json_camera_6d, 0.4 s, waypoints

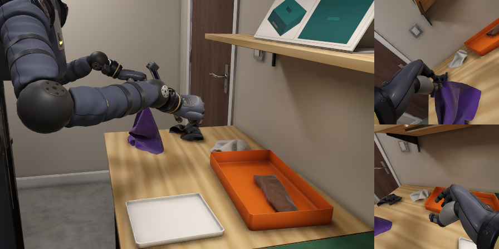R 3 -21 1104, -6 46 88, 96 -21 17, 21, tips 15 22 124, 15 72 125, 6 44 74, -10 40 66, -22 39 60. L -168 -106 1439, 35 87 34, -92 39 -8, 0, tips 16 -39 125, 17 -53 126, 6 -45 63, -10 -43 56, -22 -42 51. Base. Camera 520, 2 -96 -28
{"right": {"position": [0.003, -0.021, 1.104], "rotation": [-0.268, -0.860, 0.435, 0.962, -0.212, 0.174], "gripper": 0.021, "thumb": [0.015, 0.022, 0.124], "index": [0.015, 0.072, 0.125], "middle": [0.006, 0.044, 0.074], "ring": [-0.010, 0.040, 0.066], "little": [-0.022, 0.039, 0.060]}, "left": {"position": [-0.168, -0.106, 1.439], "rotation": [0.203, 0.283, -0.937, -0.916, 0.393, -0.079], "gripper": 0.000, "thumb": [0.016, -0.039, 0.125], "index": [0.017, -0.053, 0.126], "middle": [0.006, -0.045, 0.063], "ring": [-0.010, -0.043, 0.056], "little": [-0.022, -0.042, 0.051]}, "base": [0.000, 0.000, 0.000]}

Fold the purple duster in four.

{"right": {"position": [0.004, -0.055, 1.094], "rotation": [-0.269, -0.860, 0.434, 0.961, -0.212, 0.174], "gripper": 0.021, "thumb": [0.015, 0.022, 0.124], "index": [0.015, 0.072, 0.125], "middle": [0.006, 0.044, 0.075], "ring": [-0.009, 0.040, 0.066], "little": [-0.021, 0.039, 0.060]}, "left": {"position": [-0.167, -0.140, 1.429], "rotation": [0.202, 0.283, -0.938, -0.916, 0.393, -0.079], "gripper": 0.001, "thumb": [0.018, -0.064, 0.116], "index": [0.020, -0.030, 0.116], "middle": [0.006, -0.044, 0.063], "ring": [-0.010, -0.044, 0.056], "little": [-0.021, -0.041, 0.052]}, "base": [0.000, 0.000, 0.000]}
